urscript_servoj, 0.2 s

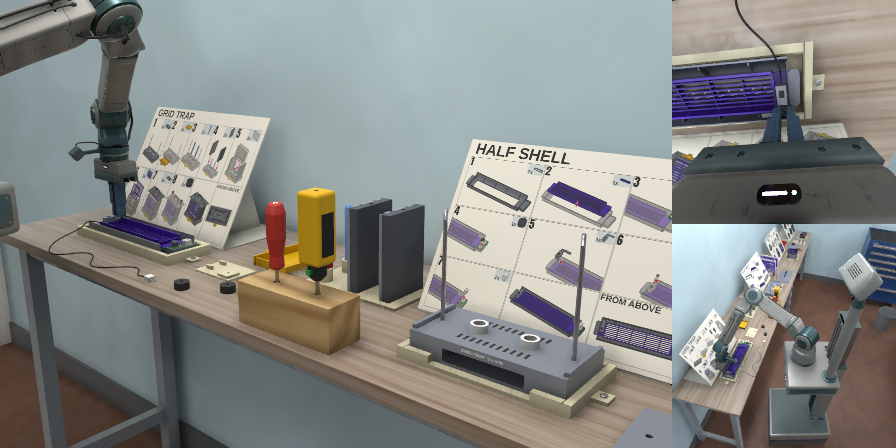R joints -142 -67 -128 106 -73 49 71, 551 4 48, 0 0 -100, 29 96 0, 8. Torso joints 590. Base. Camera -664 -1145 442, 87 42 -26, 43 -90 -1
servoj([-2.4856, -1.1610, -2.2326, 1.8533, -1.2662, 0.8630, 1.2317])
rq_move(237)
set_torso([0.590])
set_base([0.000, 0.000, 0.0000])

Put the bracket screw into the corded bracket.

servoj([-2.4872, -1.1638, -2.2350, 1.8518, -1.2693, 0.8609, 1.2332])
rq_move(255)
set_base([0.000, 0.000, 0.0004])
